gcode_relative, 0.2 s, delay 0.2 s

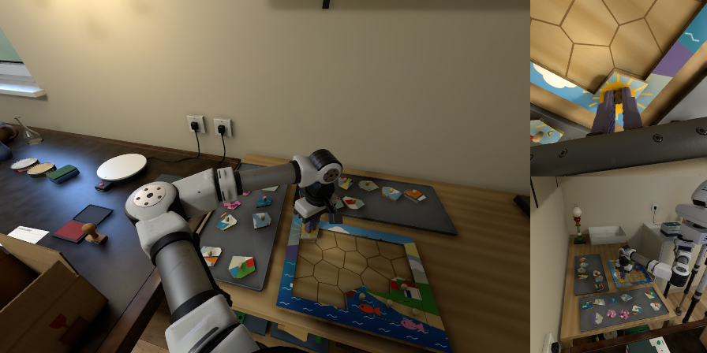R 672 -48 49, 0 0 -100, -66 75 0, 11. Base. Camera 255 15 561, 77 14 -62, 18 -98 0

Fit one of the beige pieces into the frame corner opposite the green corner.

G91 G1 X0.9 Y1.3 Z-10.1 A-0.5 B-0.1 C-0.7 S0.2
